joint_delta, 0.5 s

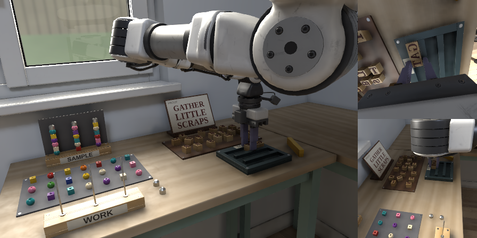R joints -3 95 105 115 92 74 -1, 503 -349 26, 0 1 -100, -93 36 0, 30. Torso joints 633. Base. Camera 129 339 336, 67 -69 -27, -72 -69 -6

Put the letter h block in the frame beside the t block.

R506515474474468518519500 B500500500
